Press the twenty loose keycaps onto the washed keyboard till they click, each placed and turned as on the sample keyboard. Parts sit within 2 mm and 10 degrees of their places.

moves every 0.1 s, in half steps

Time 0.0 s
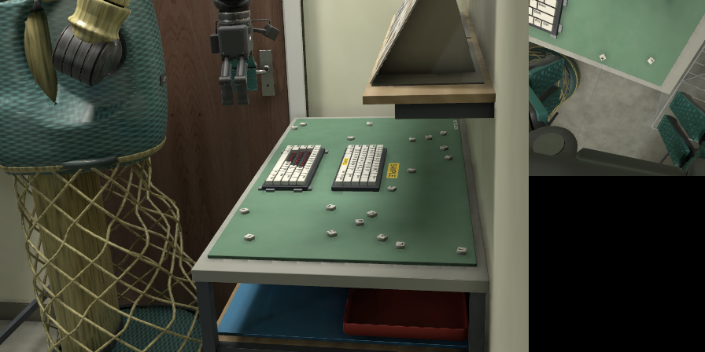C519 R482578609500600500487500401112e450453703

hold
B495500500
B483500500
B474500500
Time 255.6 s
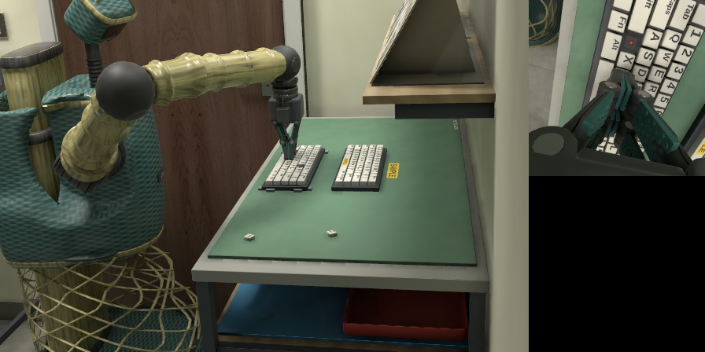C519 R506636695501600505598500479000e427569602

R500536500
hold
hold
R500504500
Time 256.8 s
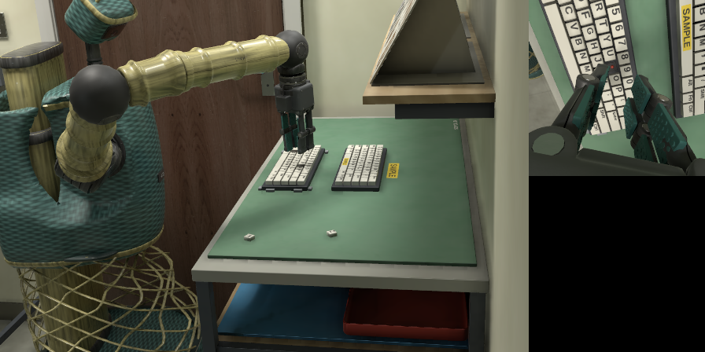C519 R512624670503600504570501429030e414569596

R526500383497572502500e466512479
R525500381497572502500e469512483
R522500380497572502500e473510485
R520500382497572502500e477510487
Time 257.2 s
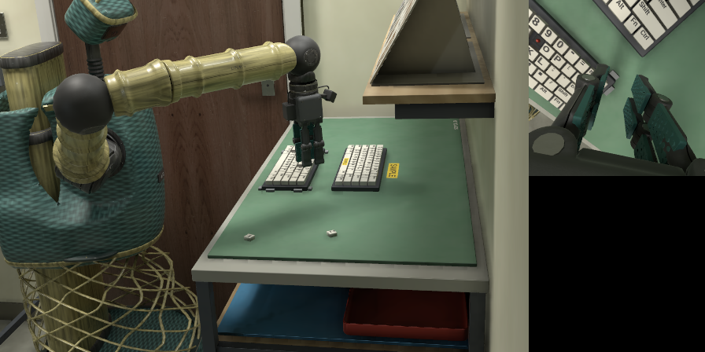C519 R517624647502600502530501405030e407572591

R520500382497572502500e480508489
R519500383497572502500e484506491
R518500381498572501500e488504494
R516498382498572501500e492504496
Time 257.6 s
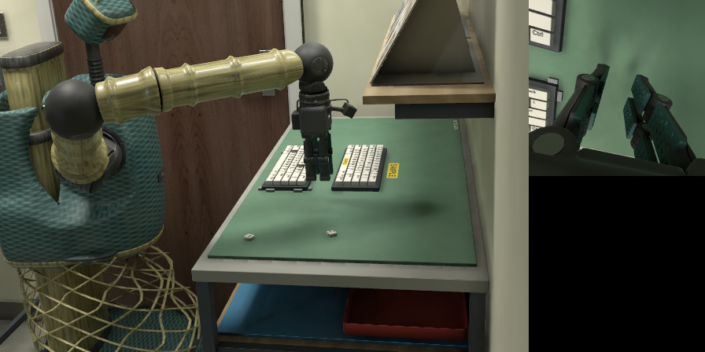C519 R521624618501600500470500405030e404574589

R515502381498572501500e498504497
R514512383498572501500e501506497
R513522384498572501500e505508497
R511534396498568501500e509512496
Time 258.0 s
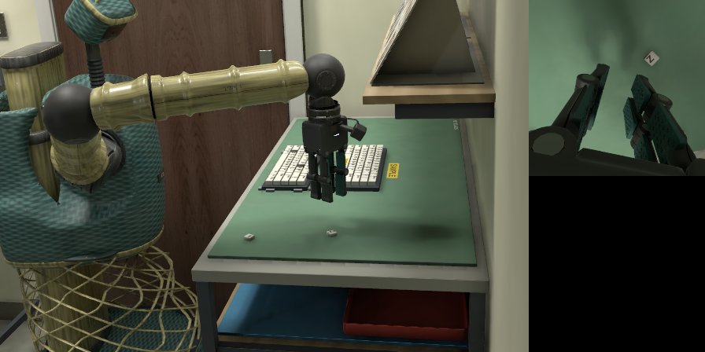C519 R523626596500600500430500429030e404576588

R508538409498560501500e509512496
R504530439498542501500e508510497
R503516466498526501500
R503506486497512499500
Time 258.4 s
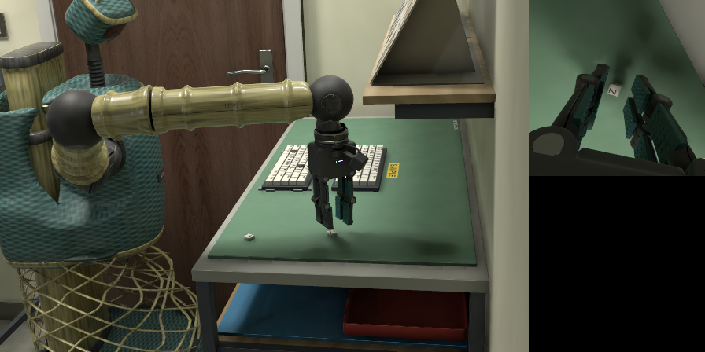C519 R524633578498600500408499460030e405578588

hold
hold
R499498503500500500500
R499500503
